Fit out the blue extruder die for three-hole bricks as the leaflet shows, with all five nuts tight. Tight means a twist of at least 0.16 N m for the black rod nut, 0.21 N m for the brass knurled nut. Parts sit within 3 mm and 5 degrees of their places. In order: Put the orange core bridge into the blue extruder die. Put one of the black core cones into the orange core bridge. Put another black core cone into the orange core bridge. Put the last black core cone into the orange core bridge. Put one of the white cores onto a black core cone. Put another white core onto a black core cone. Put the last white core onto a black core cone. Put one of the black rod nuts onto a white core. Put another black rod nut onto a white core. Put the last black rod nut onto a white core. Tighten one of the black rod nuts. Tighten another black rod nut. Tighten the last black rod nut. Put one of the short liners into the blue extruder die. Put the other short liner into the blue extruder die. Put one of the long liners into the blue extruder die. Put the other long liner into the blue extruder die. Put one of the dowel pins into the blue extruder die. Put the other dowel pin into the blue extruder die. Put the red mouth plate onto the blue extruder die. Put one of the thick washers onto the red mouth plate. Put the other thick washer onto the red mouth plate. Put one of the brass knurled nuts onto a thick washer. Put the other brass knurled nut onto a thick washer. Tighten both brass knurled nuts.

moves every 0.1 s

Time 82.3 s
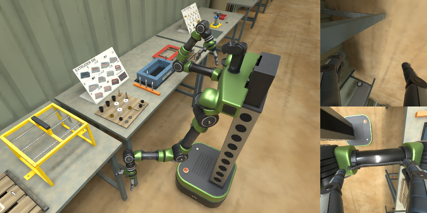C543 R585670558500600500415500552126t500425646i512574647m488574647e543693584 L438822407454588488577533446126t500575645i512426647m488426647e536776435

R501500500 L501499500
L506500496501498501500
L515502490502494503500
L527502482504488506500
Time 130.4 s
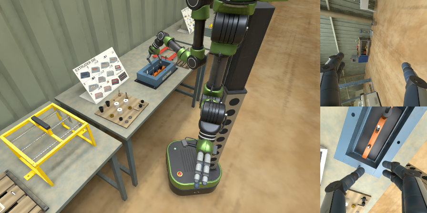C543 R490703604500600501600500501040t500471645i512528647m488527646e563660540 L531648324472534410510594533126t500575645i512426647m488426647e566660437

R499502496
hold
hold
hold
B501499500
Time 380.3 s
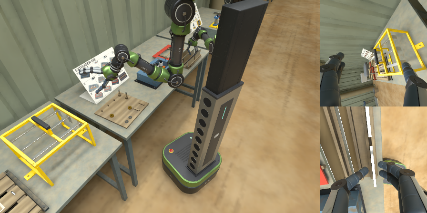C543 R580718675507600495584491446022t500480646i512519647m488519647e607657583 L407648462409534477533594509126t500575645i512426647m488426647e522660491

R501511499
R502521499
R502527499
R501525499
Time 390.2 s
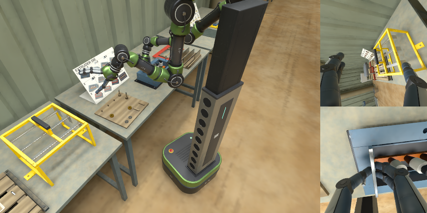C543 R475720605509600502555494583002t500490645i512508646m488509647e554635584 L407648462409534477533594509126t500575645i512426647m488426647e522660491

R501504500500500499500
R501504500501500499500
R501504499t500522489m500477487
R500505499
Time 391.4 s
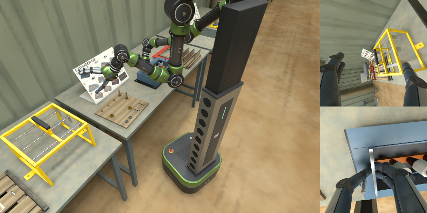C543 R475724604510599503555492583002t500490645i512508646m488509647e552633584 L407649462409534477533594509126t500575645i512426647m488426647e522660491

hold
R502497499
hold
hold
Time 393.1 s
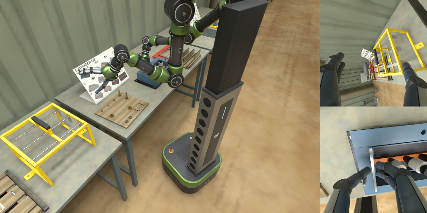C543 R474719605510599503555492583011t500485645i512513647m488513647e553635584 L407649462409534477533594509126t500575645i512426647m488426647e522660491

R523448495t500500501i500501500
R537449500502499502500
R546455511505497505500
R549465527508497507500
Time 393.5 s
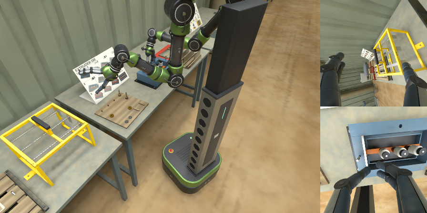C543 R485701606506600507554491584012t500485646i512514647m488514646e567646579 L407648462409534477533594509126t500575645i512426647m488426647e522660491

R549473541511497507500
R547480549511498506500
R547483551512499506500
R548484551512500505500
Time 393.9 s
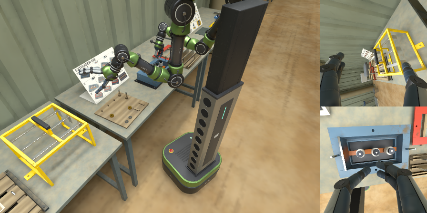C543 R501694622497598520553485583012t500485646i512514647m488514646e581652578 L407648462409534477533594509126t500575645i512426647m488426647e522660491

R549484550512500504500
R551484548512500503500
R552484547512501503500
R554485545513501502500
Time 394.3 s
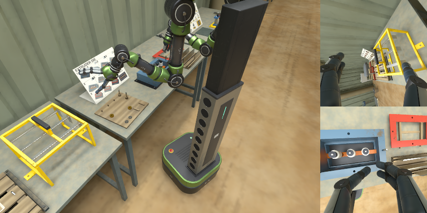C543 R518689638493594533554476581012t500485646i512514647m488514646e590655577 L407648462409534477533594509126t500575645i512426647m488426647e522660491

R555485543513502501500
R556484540513502500500
R558484538512502500500
R559484536512502499500
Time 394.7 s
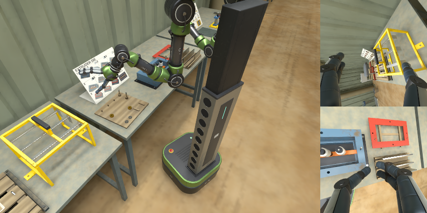C543 R537684652493588546556465575012t500485646i512514647m488514646e598657575 L407648462409534477533594509126t500575645i512426647m488426647e522660491

R561484533512502499500
R562483531513502498500
R563483528513503497500
R564483526512503496500
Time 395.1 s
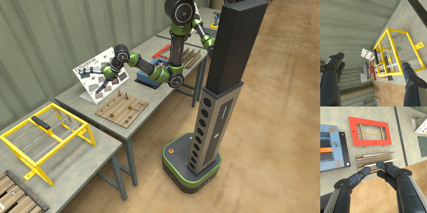C543 R558678663496581559557454568012t500485646i512514647m488514646e604659572 L407648462409534477533594509126t500575645i512426647m488426647e522660491

R564482524512503495500
R565482522512503495500
R565482519512504494500
R566482517511504493500
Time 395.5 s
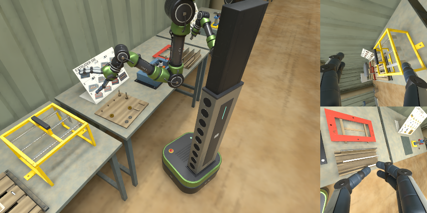C543 R579672670502572569556442559012t500485646i512514647m488514646e609659568 L407648462409534477533594509126t500575645i512426647m488426647e522660491

R567482514511504492500
R568481511511504492500
R568481508511505492500
R568481505510505491500
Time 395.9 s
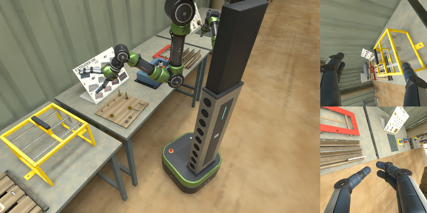C543 R602665674512563577553430549012t500485646i512514647m488514646e611660565 L407648462409534477533594509126t500575645i512426647m488426647e522660491

R568482502509505490500
R568482498508505489500
R568482495508505488500
R568482492507505487500
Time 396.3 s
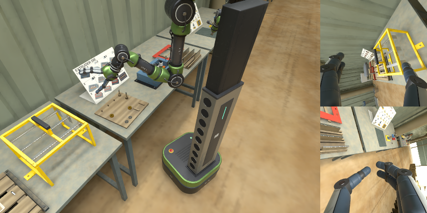C543 R625659674523553581545420540012t500485646i512514647m488514646e613660562 L407648462409534477533594509126t500575645i512426647m488426647e522660491

R568482490507505487500
R568483487506505487500
R568484484505506486500
R567485481503506485500
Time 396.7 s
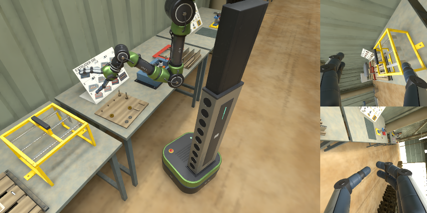C543 R645654670533545583536413533012t500485646i512514647m488514646e613660560 L407648462409534477533594509126t500575645i512426647m488426647e522660491

R564486479502506485500
R560488479501505486500
R552490480501505488500
R542492483500504490500
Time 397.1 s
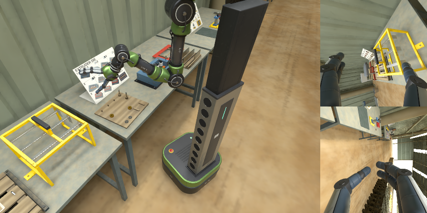C543 R668649662545536581522407529012t500485646i512514647m488514646e613660559 L408648462409534477533594509126t500575645i512426647m488426647e522660491

R530494486500503493500
hold
R508498496500502498500
hold
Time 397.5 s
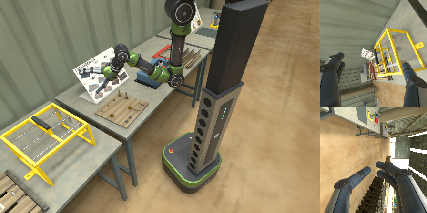C543 R674648660548534580518406529012t500485646i512514647m488514646e613660558 L408648462409534477533594509126t500575645i512426647m488426647e522660491

R501500499
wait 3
R500500499
hold
hold
R500500499 B501499500
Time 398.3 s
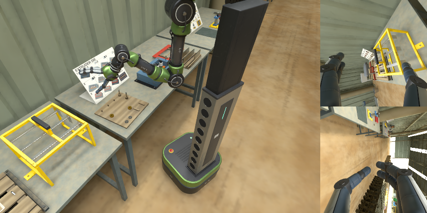C543 R674648659549534580518406529012t500485646i512514647m488514646e613660558 L408648462409534477533594509126t500575645i512426647m488426647e522660491

B504495500
B509489500
B515481500
B520474501
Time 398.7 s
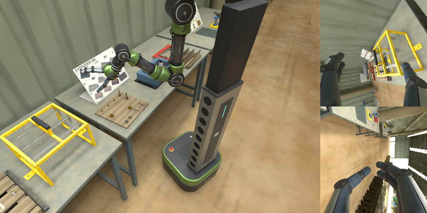C543 R675647663549534580518406529012t500485646i512514647m488514646e614660564 L409649466409534477533594509126t500575645i512426647m488426647e524660497

B525469501
B530464501
B534458500
B537454501
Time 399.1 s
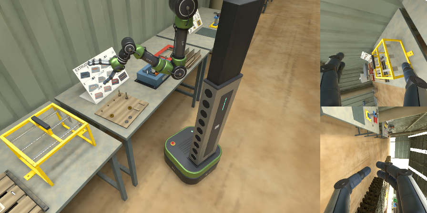C543 R680648684549534580518406529012t500485646i512514647m488514646e619660583 L414648486409534477533594509126t500575645i512426647m488426647e529660516

B539451501
B541449501
B543447501
B544445501
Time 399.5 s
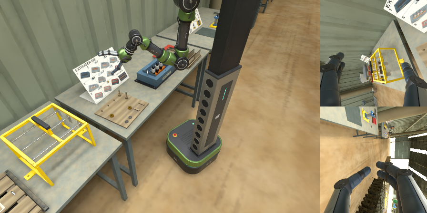C543 R686648712549534580518406529012t500485646i512514647m488514646e626660611 L421648513409534477533594509126t500575645i512426647m488426647e536660544

B544445501
B543446501
B542449501
B539451501
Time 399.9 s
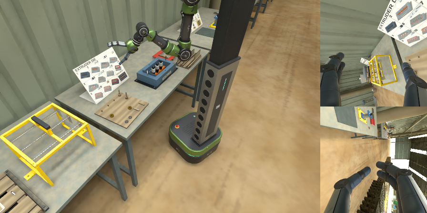C543 R694649743549534580518406530012t500485646i512514647m488514646e633660640 L429648543409534476533594509126t500575645i512426647m488426647e544660573

B536454501
B533458500
B530464500
B525469501
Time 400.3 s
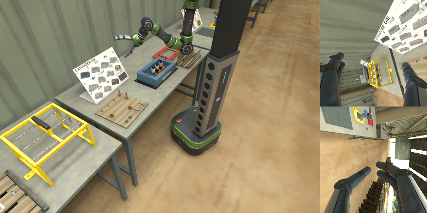C543 R699649763548534580518406530012t500485646i512514647m488514646e639660663 L435648563409534476533594509126t500575645i512426647m488426647e549660595

B520475501
B515482500
B510489500
B504495500
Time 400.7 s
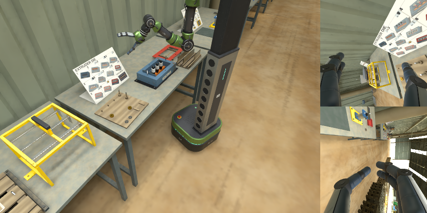C543 R702649777548535580518406530012t500485646i512514647m488514646e641660674 L438648576409534476533594509126t500575645i512426647m488426647e552660606

hold
hold
hold
hold
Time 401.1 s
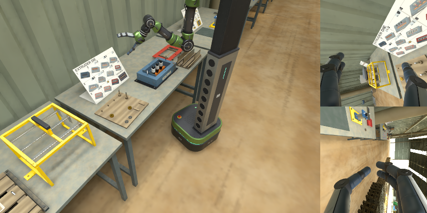C543 R701648775548534581518406529012t500485646i512514647m488514646e642660674 L438648575409534476533594509126t500575645i512426647m488426647e552660606

hold
hold
hold
hold
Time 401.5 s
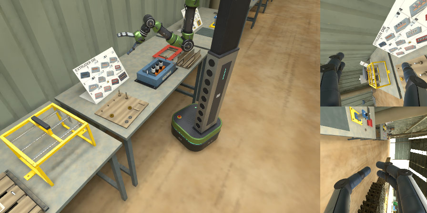C543 R702649776548534581518406530012t500485646i512514647m488514646e642660674 L438648576409534476533594509126t500575645i512426647m488426647e552660606

hold
L499502510502502499500t500492500i500508500m500508500
L498504525504504499500t500488500i500512500m500512500
L497507543506506497500t500489500i500511500m500511500
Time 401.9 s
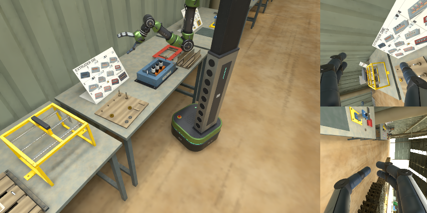C543 R701648776548534581518406529012t500485646i512514647m488514646e642660674 L437649579409535478534594510118t500568646i512434647m488434647e552660606

L498510556508508496500t500489500i500511500m500511500
L500511563509509495500t500489500i500511500m500511500
L502512566509510495500t500489500i500511500m500511500
L506512567509511494500t500489500i500511500m500511500
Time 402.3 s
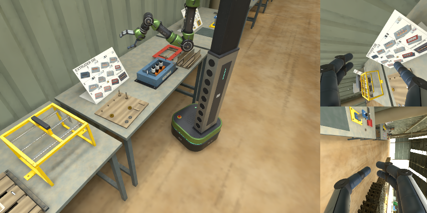C543 R701648776548534581518406529012t500485646i512514647m488514646e642660674 L437652596409540488539591515094t500556646i512445647m488445647e553660607

L509513567509511493500t500489500i500511500m500511500
L513513567508511492500t500489500i500511500m500511500
L516512567508511492500t500489500i500511500m500511500
L519512566507511492500t500489500i500512500m500512500
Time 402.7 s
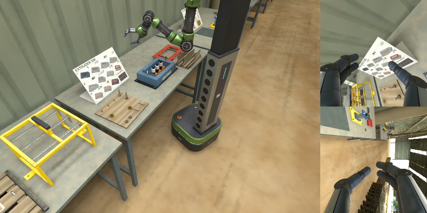C543 R701648776548534581518406529012t500485646i512514647m488514646e642660674 L441657623413549505549585518065t500541646i512460647m488460647e554660607

L522512565507511492500t500488500i500512500m500512500
L526513563506511491500t500488500i500512500m500512500
L530513562506511491500t500487500i500513500m500513500
L533512560505510491500t500496499i500503499m500503499
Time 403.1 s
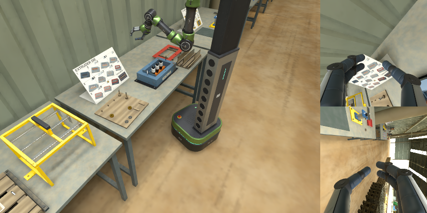C543 R701648776548534581518406529012t500485646i512514647m488514646e642660674 L450662645420557518559579517036t500527646i512474647m488474647e554660606

L536512558505510491500t500488496i500510497m500510497
L539512556504511490500t500497499i500502499m500502499
L541512555503511490500t500488497i500509498m500509498
L544512552502511490500t500501502i500500502m500500502
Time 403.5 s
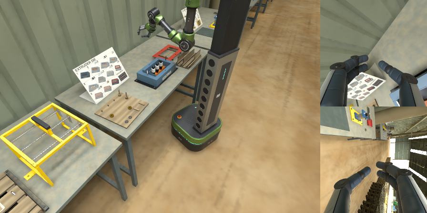C543 R702649776548534581518406529012t500485646i512514647m488514646e642660674 L463666664429564529569571513021t500518644i512480645m488480645e554660606

L547512550502511490500t500497500i500503500m500503500
L550512548502511490500t500489496i500509497m500509497
L552511545502510490500t500503501i500500501m500500501
L554511543501510491500
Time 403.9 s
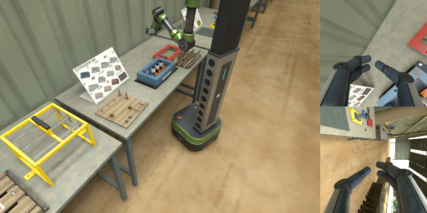C543 R702649776548534581518406529012t500485646i512514647m488514646e642660674 L480671681440571538578563505008t500511642i512486644m488486644e554660606

L555511542501510491500
L556511541500511491500
L557511539499511490500i500499500m500499500
L558511538499510490500
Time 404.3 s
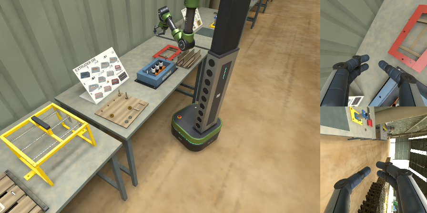C543 R702649776548534581518406529012t500485646i512514647m488514646e642660674 L499675695452577543584555495021t500520645i512482647m488482647e553660607

L559511536498510491500
L560511534498510491500
L562511532497510491500
L563511529496510491500
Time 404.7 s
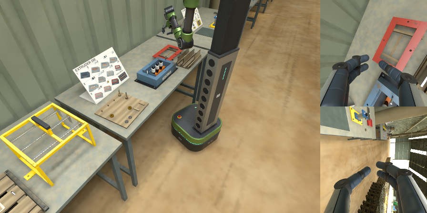C543 R702649776548534581518406529012t500485646i512514647m488514646e642660674 L520679707465582545587546484022t500520645i512481647m488481647e552660611

L565511526495509491500
L566511523495509492500
L567512520494509492500
L567512516494509493500
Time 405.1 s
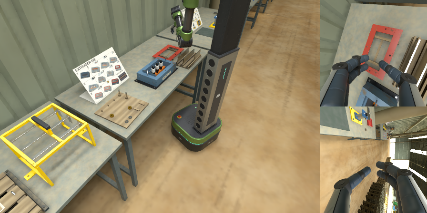C543 R702649776548534581518406529012t500485646i512514647m488514646e642660674 L542683715477588543589537472022t500520645i512481647m488481647e552660617

L568513513493509493500
L568513509492508493500
L569514506491508494500
L569516501491508494500
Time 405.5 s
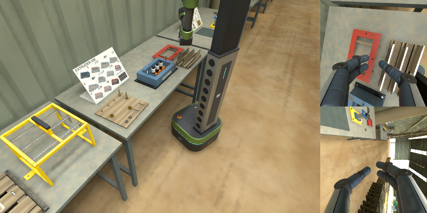C543 R702649776548534581518406529012t500485646i512514647m488514646e642660674 L562687719486592537588528462022t500520645i512481647m488481647e554659624

L568518498490508495500
L566521492489507496500
L565524489487506497500
L560531483486505498500
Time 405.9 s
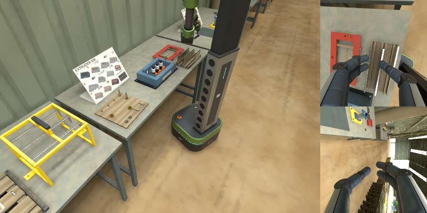C543 R702649776548534581518406529012t500485646i512514647m488514646e642660674 L588695717493597524585518451022t500520645i512481647m488481647e558657630

L552537480485504499500
L536544478486502500500
L521547480488500501500
L509543486
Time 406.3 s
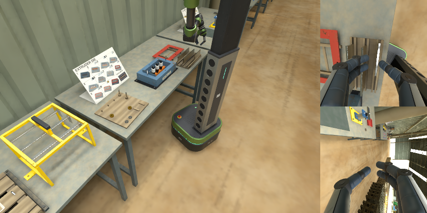C543 R702649776548534581518406530012t500485646i512514647m488514646e642660674 L602709710493599508584510446022t500520645i512481647m488481647e563656634

L503534493
L500521497
L500510498
hold
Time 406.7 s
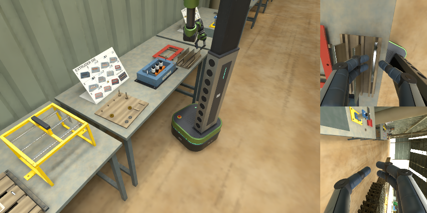C543 R702649776548534581518406529012t500485646i512514647m488514646e642660674 L603718709493600505584509446022t500520645i512481647m488481647e563656634

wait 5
L499499498
hold
hold
hold
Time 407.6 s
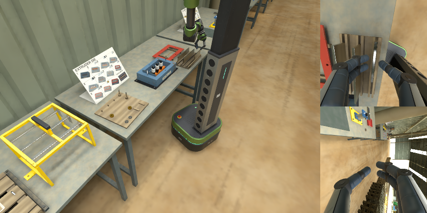C543 R702649776548534581518406529012t500485646i512514647m488514646e642660674 L603718708493600505584509446022t500520645i512481647m488481647e563656634

L497510496
L496520493499500500500
L496526493
L498524496
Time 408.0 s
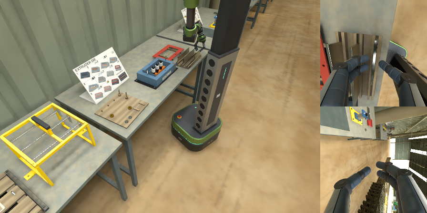C543 R702649776548534581518406529012t500485646i512514647m488514646e642660674 L602724707493600504584508446022t500520645i512481647m488481647e563656633

L499516498
hold
hold
hold
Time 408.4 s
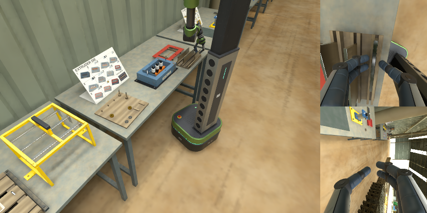C543 R702649776548534581518406529012t500485646i512514647m488514646e642660674 L602728707493600504584508446022t500520645i512481647m488481647e563656634

hold
Lt500495500i500506500m500506500
hold
Lt500495500i500506500m500506500
Lt500495500i500506500m500506500
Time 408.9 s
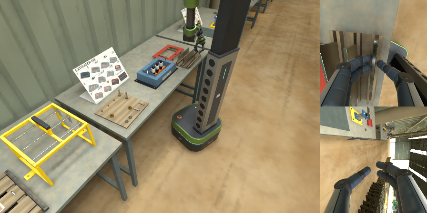C543 R702649776548534581518406529012t500485646i512514647m488514646e642660674 L602728707493600504584508446011t500515645i512487647m488487647e563656634

Lt500495500i500506500m500506500
Lt500495500i500506500m500506500
Lt500499499i500502499m500502499
Lt500490495i500508496m500508496
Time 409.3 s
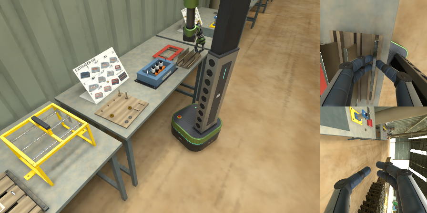C543 R702649776548534581518406529012t500485646i512514647m488514646e642660674 L602728707493600504584508446005t500513646i512491647m488491647e563656634

Lt500481490i500515492m500515492
Lt500475486i500520490m500520490
hold
hold
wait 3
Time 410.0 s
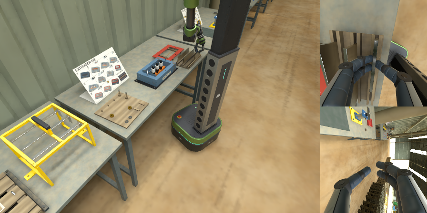C543 R702649776548534581518406529012t500485646i512514647m488514646e642660674 L602728707493600504584508446002t500511644i512492646m488492646e563656634

L500498499
hold
hold
L500485499
L500471498500498500500
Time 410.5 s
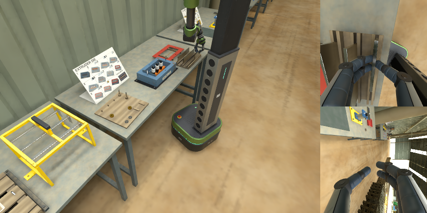C543 R702649776548534581518406530012t500485646i512514647m488514646e642660674 L602727707493600504584508446002t500511644i512492646m488492646e563656634

L497453496501492500500
L492442492501486500500
L481437484500480500500
L470440476500477500500
